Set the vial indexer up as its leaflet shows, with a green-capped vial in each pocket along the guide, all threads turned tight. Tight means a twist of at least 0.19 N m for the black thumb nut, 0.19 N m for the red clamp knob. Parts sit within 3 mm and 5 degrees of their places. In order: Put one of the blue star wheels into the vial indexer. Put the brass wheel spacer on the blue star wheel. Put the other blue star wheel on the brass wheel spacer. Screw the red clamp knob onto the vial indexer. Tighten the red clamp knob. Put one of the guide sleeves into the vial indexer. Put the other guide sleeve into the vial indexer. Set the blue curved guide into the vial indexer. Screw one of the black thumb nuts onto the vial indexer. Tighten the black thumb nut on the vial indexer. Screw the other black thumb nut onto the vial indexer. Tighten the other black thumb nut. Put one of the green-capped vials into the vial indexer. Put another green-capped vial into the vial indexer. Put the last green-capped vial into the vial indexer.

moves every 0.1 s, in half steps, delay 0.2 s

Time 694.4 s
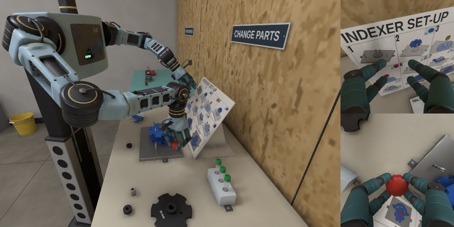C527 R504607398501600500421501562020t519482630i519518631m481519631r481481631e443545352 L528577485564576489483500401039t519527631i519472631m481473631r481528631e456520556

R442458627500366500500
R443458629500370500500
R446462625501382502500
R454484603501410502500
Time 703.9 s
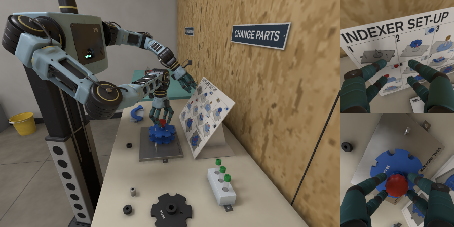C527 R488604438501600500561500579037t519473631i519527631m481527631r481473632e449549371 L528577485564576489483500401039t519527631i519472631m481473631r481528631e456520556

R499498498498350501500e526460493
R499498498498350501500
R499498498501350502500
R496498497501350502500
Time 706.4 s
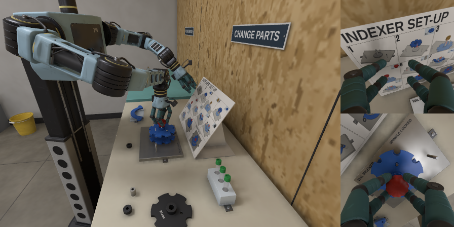C527 R488604438500600500436500423019t519483630i519518631m481520631r481480631e458532369 L528577485564576489483500401039t519527631i519472631m481473631r481528631e456520556

R497500499500640500500t499510496i500481492m500480492r500522491e491520500
R497500499500650500500t499512496i500479491m500478491r500524490
R497500499499652498500t499512495i500478490m500477490r500525489
R497500499499654498500
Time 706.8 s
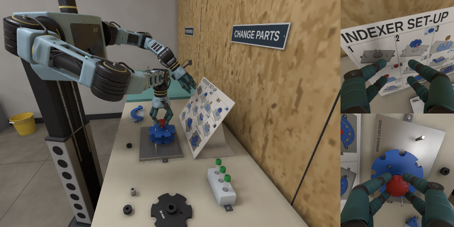C527 R488604438500600500401500485018t519483630i519518631m481520631r481480631e457536369 L528577485564576489483500401039t519527631i519472631m481473631r481528631e456520556

R500500500500654500500r500524490
R500498500500656500500
R500500500500656500500
R500500500500656500500e486526507
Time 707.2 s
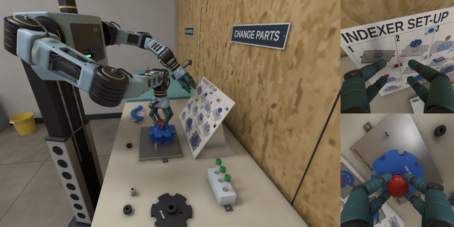C527 R488604438500600500421500562017t519484630i519518631m481520631r481480631e454540369 L528577485564576489483500401039t519527631i519472631m481473631r481528631e456520556

R500500500500654500500
R501500497500654500500
R501500497500654500500
R501500497500654500500
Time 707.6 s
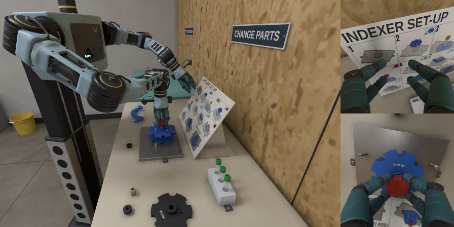C527 R487604438500600500491500600017t519483630i519517631m481520631r481480631e452544370 L528577485564576489483500401039t519527631i519472631m481473631r481528631e456520556

R501500497500656500500
R501500497500656500500
R500500496500656500500
R500500496500654500500
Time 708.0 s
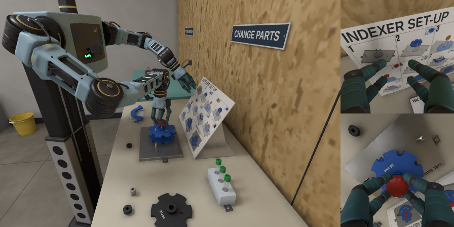C527 R488604438500600500559500581017t519483630i519517631m481519631r481480631e449549371 L528577485564576489483500401039t519527631i519472631m481473631r481528631e456520556

R500500496500654500500e476532519
R500500496500654500500
R498500496500656500500
R498500496500656500500
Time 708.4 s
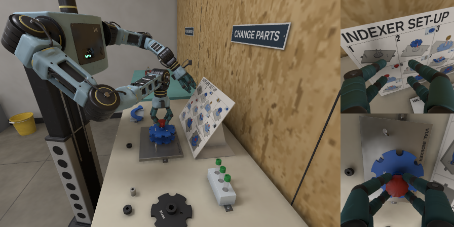C527 R488604438500600500599500513017t519483630i519517631m481519631r481480631e445554374 L528577486564576489483500401039t519527631i519472631m481473631r481528631e456520556

R498500496500656500500
R498500496499654498500
R496500497499654498500e468528535
R496500497499654498500
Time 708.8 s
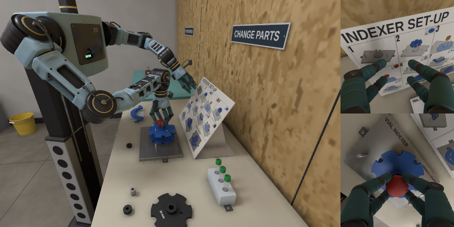C527 R488604438500600500570500429017t519483630i519517631m481519631r481480631e439561380 L528577485564576489483500401039t519527631i519472631m481473631r481528631e456520556

R496500497500654500500
R496500497500650500500
R496500497500632500500
R496500497499610498500
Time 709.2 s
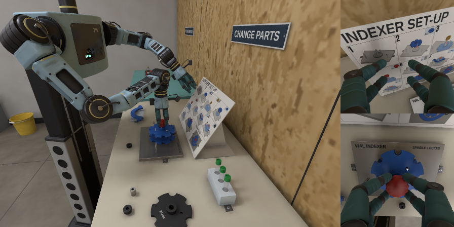C527 R488604438500600500496500400017t519483630i519517631m481519631r481480631e434565385 L528577485564576489483500401039t519527631i519472631m481473631r481528631e456520556

R496500497499572498500
hold
R497500499500516500500
Rt499509497i501482492m501481492r501521491
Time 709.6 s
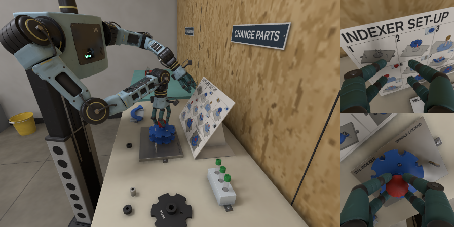C527 R488605438500600500451500413017t519483630i519517631m481519631r481480631e430567390 L528577485564576489483500401039t519527631i519472631m481473631r481528631e456520556

Rt499507498i501485494m501484494r501518493
Ri501484494m501483493r501519493
Rt499506498i500487495m500486495r500516495
Rt500502499i500496498m500495498r500505498
Rt500499500i500501500m500501500r500499500
Rt500497500i500503500m500503500r500497500
Rt500495500i500504500m500505500r500495500
Rt500492500i500508500m500507500r500494500
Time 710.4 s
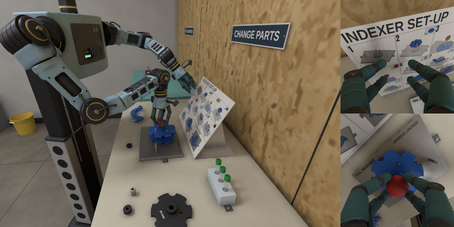C527 R488604438500600500449500414021t519481630i519519631m481522631r481478631e430567391 L528577485564576489483500401039t519527631i519472631m481473631r481528631e456520556

Rt499492501i500508500m500506500r500495500
Rt499496501i500506500m500502500r500498500
R496498497500496500500i500502500
R496498497500472500500e515494485
